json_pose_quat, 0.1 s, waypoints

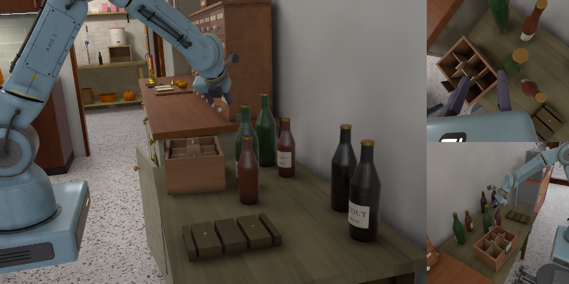R 613 183 282, 40 49 -77, 78 -63 0, 50. Base. Camera 347 -888 467, 19 94 -27, 98 -21 -6
{"arm": {"position": [0.613, 0.183, 0.282], "rotation": [0.144, -0.850, -0.404, -0.306], "gripper": 0.050}, "base": [0.000, 0.000, 0.000]}

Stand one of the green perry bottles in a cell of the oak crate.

{"arm": {"position": [0.665, 0.149, 0.279], "rotation": [0.151, -0.849, -0.374, -0.341]}}
